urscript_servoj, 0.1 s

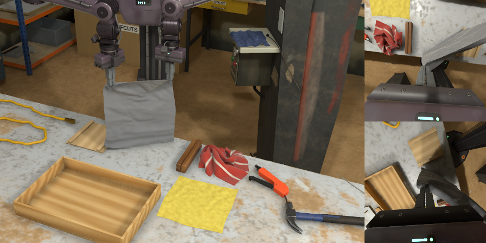R joints 93 43 -99 119 -83 -2 117, 396 -148 329, 1 0 -100, -75 66 -1, 2. L joints 107 27 -113 127 -69 3 -14, 337 78 328, 0 0 -100, -35 -93 0, 2. Torso joints 939. Base. Camera 1945 68 1114, -85 3 -53, 2 100 3
servoj([1.6192, 0.7585, -1.7200, 2.0827, -1.4508, -0.0416, 2.0432]) # right
rq_move(250) # right
servoj([1.8637, 0.4768, -1.9675, 2.2159, -1.2109, 0.0494, -0.2361]) # left
rq_move(250) # left
set_torso([0.939])
set_base([0.000, 0.000, 0.0000])

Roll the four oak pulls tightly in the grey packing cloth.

servoj([1.7323, 0.7379, -1.8024, 2.1959, -1.4025, 0.0202, 2.1621]) # right
rq_move(246) # right
servoj([1.9039, 0.5314, -1.9614, 2.2917, -1.2220, 0.0728, -0.2173]) # left
rq_move(246) # left
set_torso([0.938])
set_base([0.000, 0.000, 0.0002])
